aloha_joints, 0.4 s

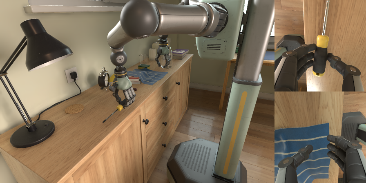R joints 113 41 -124 124 -65 4 -11, 435 -201 300, 1 1 -100, -100 1 -1, 33, tips 0 -27 144, 23 24 147, 0 24 147, -23 24 147. L joints 109 73 -124 119 -74 -2 -46, 406 391 266, -1 -1 -100, 100 0 -1, 27, tips 0 24 145, 23 -18 146, 0 -21 146, -23 -22 146. Torso joints 693. Base. Camera -34 970 667, 47 -77 -43, -86 -50 -6
[1.907, 1.275, -2.160, 2.078, -1.293, -0.034, -0.807, 0.21, 0.000, 0.024, 0.145, 0.023, -0.018, 0.146, 0.000, -0.021, 0.146, -0.023, -0.022, 0.146, 1.978, 0.719, -2.171, 2.160, -1.127, 0.073, -0.195, 0.26, 0.000, -0.027, 0.144, 0.023, 0.024, 0.147, 0.000, 0.024, 0.147, -0.023, 0.024, 0.147, 0.693, 0.000, 0.000, 0.000]

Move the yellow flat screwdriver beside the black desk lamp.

[1.917, 1.413, -2.142, 1.915, -1.343, -0.022, -1.092, 0.10, 0.000, 0.011, 0.141, 0.023, -0.011, 0.144, 0.000, -0.015, 0.144, -0.023, -0.016, 0.145, 1.977, 0.718, -2.171, 2.158, -1.127, 0.072, -0.194, 0.27, 0.000, -0.027, 0.145, 0.023, 0.025, 0.147, 0.000, 0.025, 0.147, -0.023, 0.025, 0.147, 0.693, 0.000, 0.000, 0.000]
